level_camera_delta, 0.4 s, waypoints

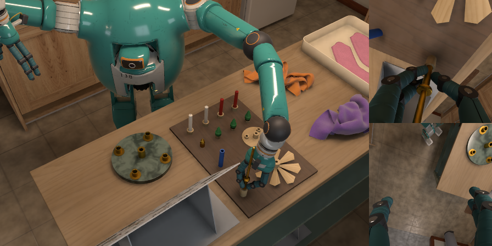R -492 746 901, 0 100 0, 84 0 -55, 126, tips 0 -75 146, 12 74 147, -12 74 147. L 196 1040 682, -25 96 -12, 80 13 -58, 2, tips 0 9 146, 12 -12 147, -12 -9 147. Base. Camera 1115, 0 74 67, 100 0 0

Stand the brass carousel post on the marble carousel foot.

R500500500 L500492500500500500498t500495497i500509497m500505498 B500500500
